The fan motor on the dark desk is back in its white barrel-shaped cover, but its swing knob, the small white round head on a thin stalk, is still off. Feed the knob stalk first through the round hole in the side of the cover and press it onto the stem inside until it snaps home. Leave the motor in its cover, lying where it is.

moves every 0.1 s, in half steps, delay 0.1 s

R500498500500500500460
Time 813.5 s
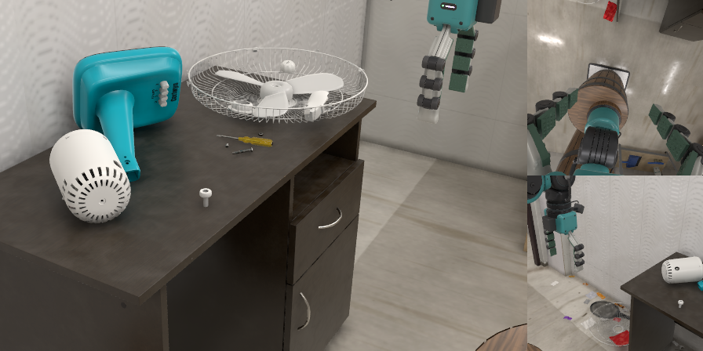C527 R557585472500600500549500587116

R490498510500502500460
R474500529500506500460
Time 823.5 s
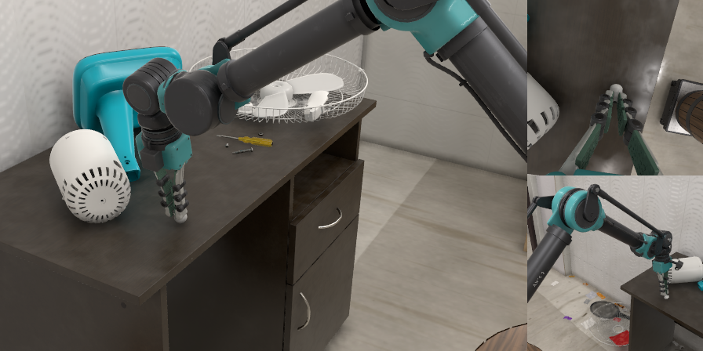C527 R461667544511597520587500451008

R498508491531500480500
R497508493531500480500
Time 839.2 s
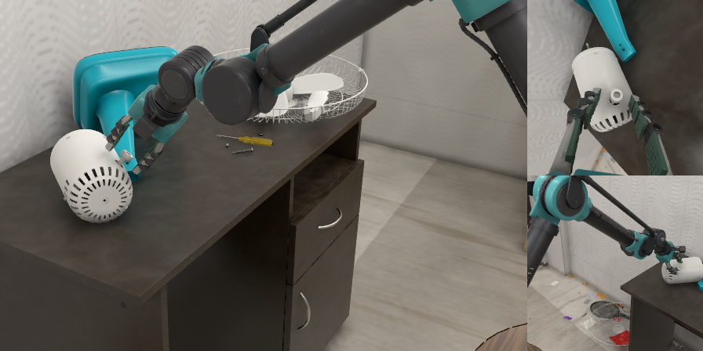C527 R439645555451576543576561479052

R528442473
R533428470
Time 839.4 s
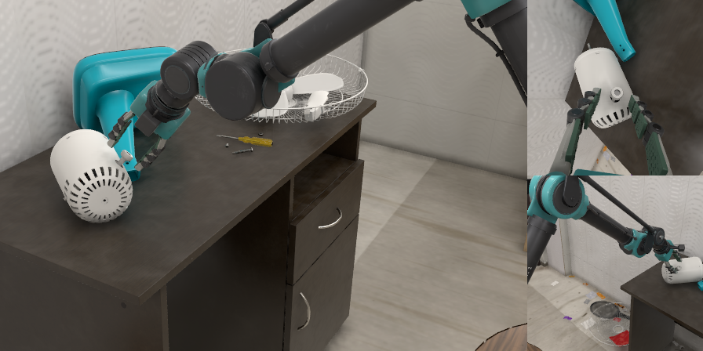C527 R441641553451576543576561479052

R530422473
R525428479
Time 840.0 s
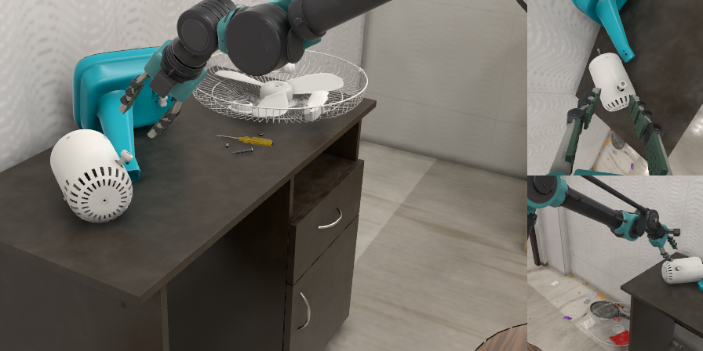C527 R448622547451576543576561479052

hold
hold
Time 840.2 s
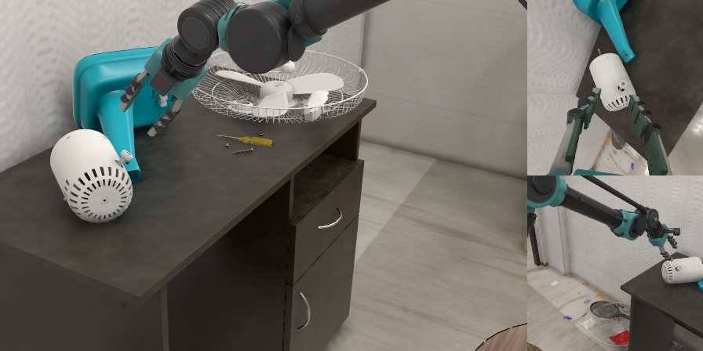C527 R448622547451576543576561479052

hold
hold
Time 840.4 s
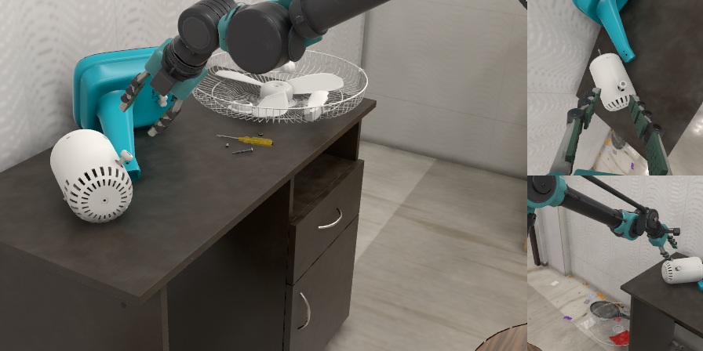C527 R448622547451576543576561479052

hold
R500496498
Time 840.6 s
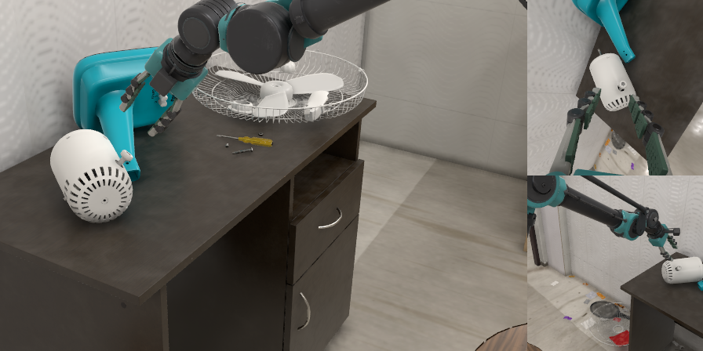C527 R448622547451576543576561479052

hold
hold
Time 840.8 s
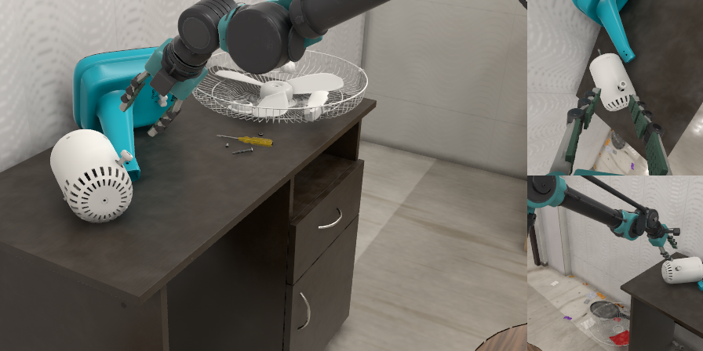C527 R448622547451576543576561479052

done
